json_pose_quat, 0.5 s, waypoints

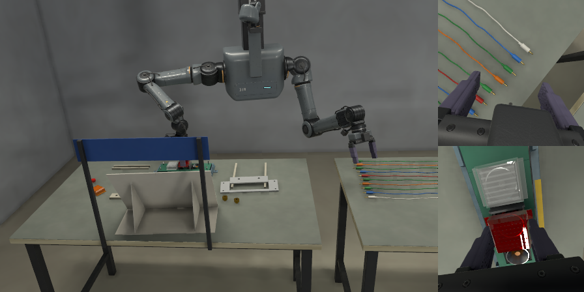R 259 -415 64, 0 0 -100, -99 16 0, 53. L 553 435 150, 39 15 -91, 34 -94 0, 94. Base. Camera 2117 -220 958, -91 0 -40, 3 100 -7
{"right": {"position": [0.259, -0.415, 0.064], "rotation": [0.000, 0.647, -0.763, -0.001], "gripper": 0.053}, "left": {"position": [0.553, 0.435, 0.150], "rotation": [0.038, -0.962, -0.171, -0.212], "gripper": 0.094}, "base": [0.000, 0.000, 0.000]}

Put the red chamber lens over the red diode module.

{"right": {"position": [0.259, -0.416, 0.052], "rotation": [0.000, 0.647, -0.763, 0.000], "gripper": 0.044}}
